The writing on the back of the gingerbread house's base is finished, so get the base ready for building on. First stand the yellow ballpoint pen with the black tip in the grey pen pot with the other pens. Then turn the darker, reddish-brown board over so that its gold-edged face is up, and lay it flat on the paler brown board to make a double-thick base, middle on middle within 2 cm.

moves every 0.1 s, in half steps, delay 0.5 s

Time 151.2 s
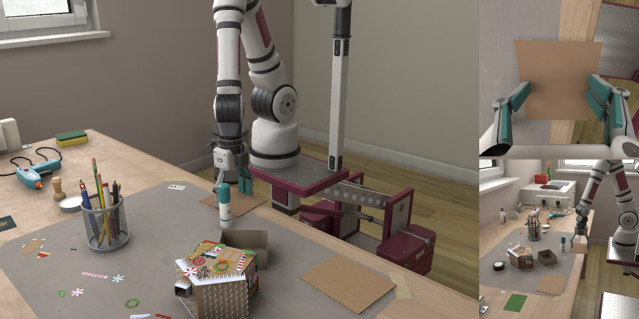C521 R490631509499600500567500574093e495492552

R556502448500508497500
R556502448499508499500
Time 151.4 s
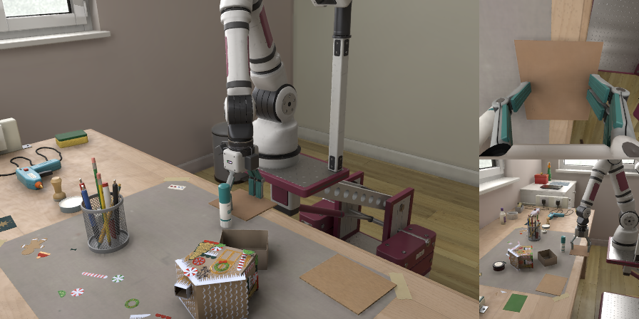C521 R494631505499600500569500572093e498492549

R557502447499508499500
R557502447500508497500
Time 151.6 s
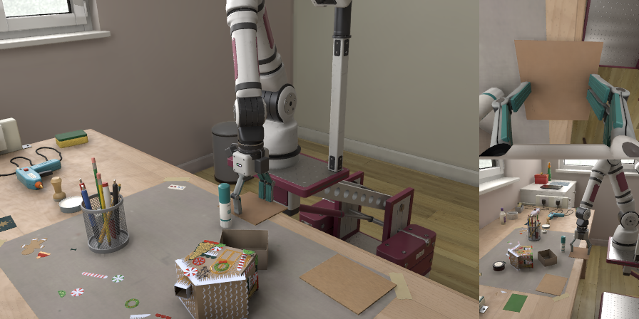C521 R501631500500600501571500570093e500493545

R556502448500508497500
R556502451499508499500
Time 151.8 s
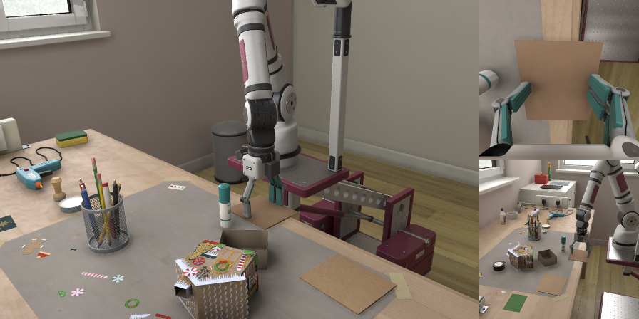C521 R508631493500600500574500567093e502494541

R551502455500508500500
R541502465500506500500
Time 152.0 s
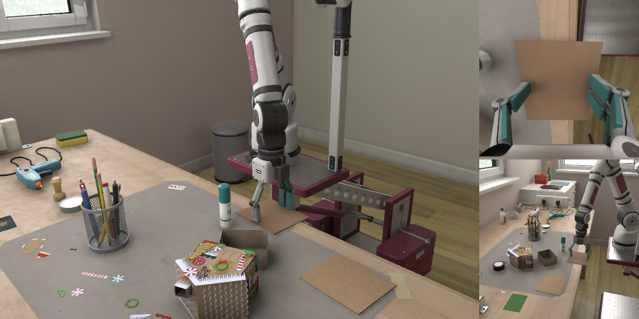C521 R514631487499600500576500565093e504496537

R528502478499504499500
R517502489
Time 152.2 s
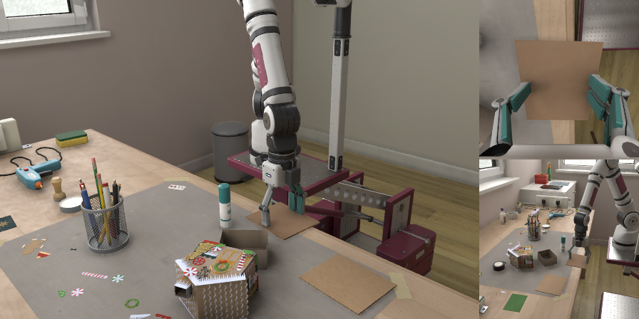C521 R520631481500600500578500562093e506497533

R509502494
hold
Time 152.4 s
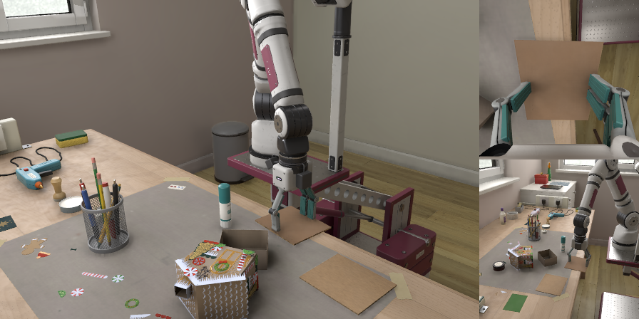C521 R526631476500600500580500560093e509499529

hold
hold
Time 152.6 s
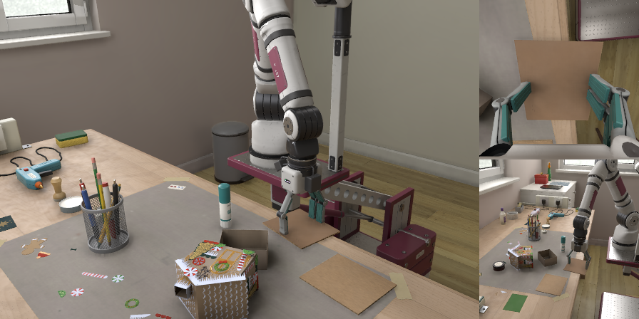C521 R529631473499600500581500558093e511501526

Re489506494
R501502501e473508493
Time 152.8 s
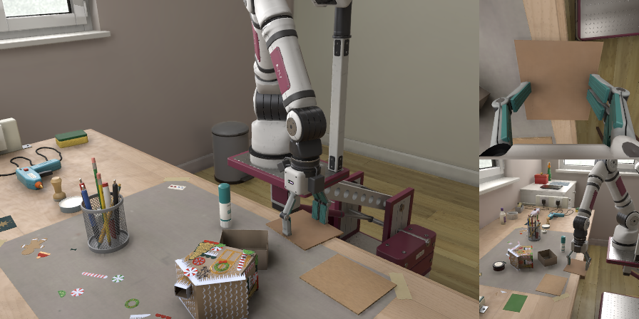C521 R531631472500600500582500558093e512501525

Re465512490
R501502501501500499500e462514490
Re459516490
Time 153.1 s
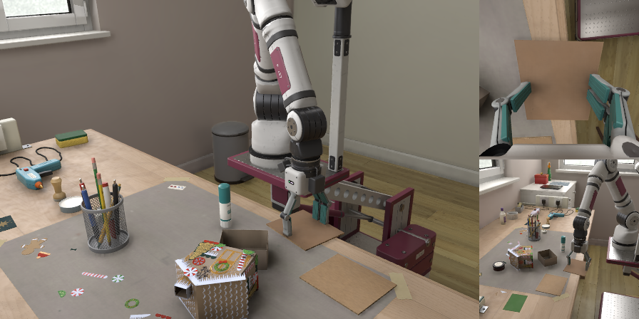C521 R531631472500600500582500558093e512501525

R501502501500500500526e458518491
Re468514493
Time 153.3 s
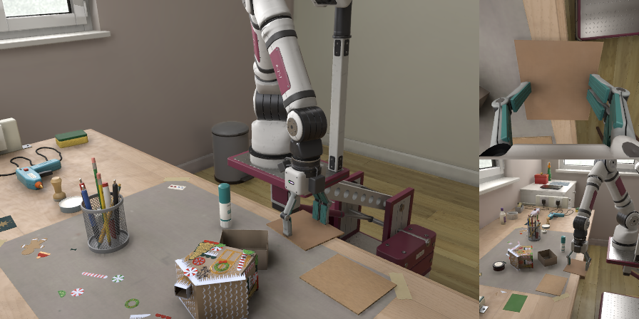C521 R531631472500600500582500558093e511501525

R501498504
R504490504499500501500
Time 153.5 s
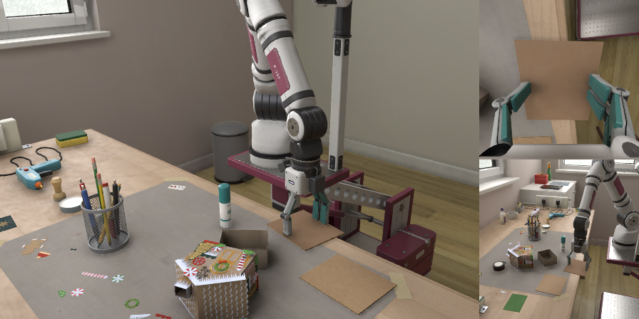C521 R531631472500600500582500558093e507502524

R504488504494500506500
R506488506487500515500
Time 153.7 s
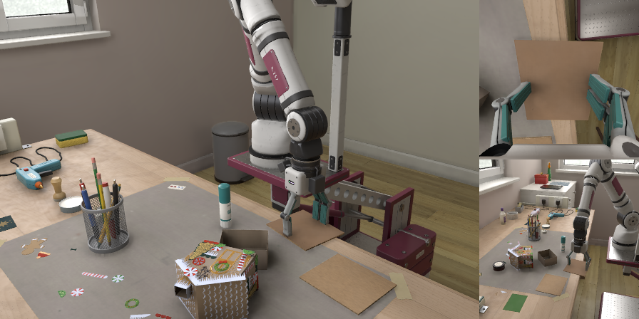C521 R531631471500600500582500558093e503503523

R507488507481500527500
R508488509476500535500
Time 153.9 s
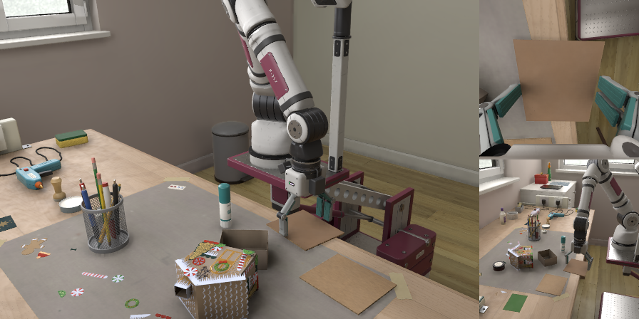C521 R531632471500600500582500558120e500505523

R506488509473500541500
R508488509471500542500
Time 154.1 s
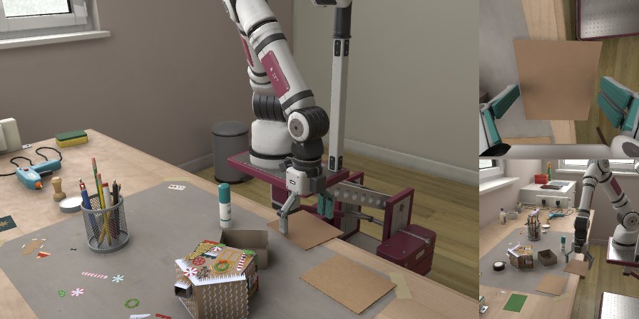C521 R531631472499600500582501558120e500505523

R507488507469500542500
R506488506469500542500
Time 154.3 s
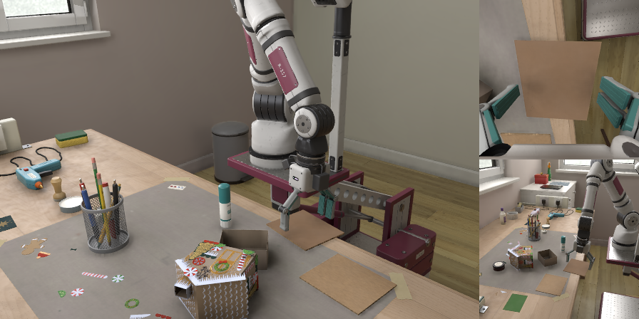C521 R532630472494600495582507557120e504502525

R508486506470500544500
R507486507470502544500e568540461
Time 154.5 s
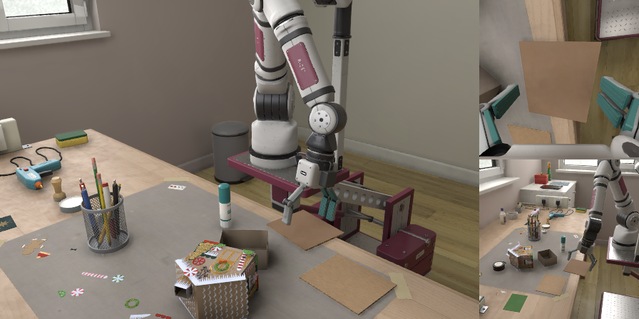C521 R533630473478596484579527556120e515500527

R507486507471502542500e563550452
R508488506471500542500e564558451
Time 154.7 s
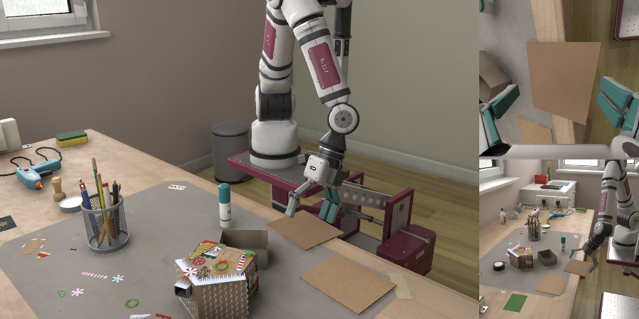C521 R534629473463589474573545552120e525499528

R508488506474500537500e558560457
R506490506480500528500e547550468
